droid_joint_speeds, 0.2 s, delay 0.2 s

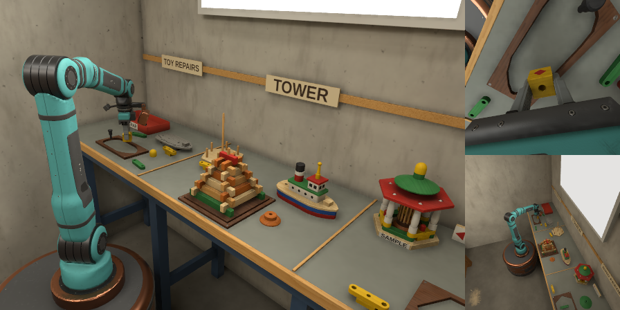R joints -64 -7 117 0 70 78, 284 458 63, 0 0 -100, 24 97 0, 37. Base. Camera 155 -1129 636, 36 85 -40, 93 -38 4

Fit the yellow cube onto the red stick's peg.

[0.36, -0.23, -0.01, 0.00, 0.24, -0.36, 1.00, 0.000, 0.000, 0.00]
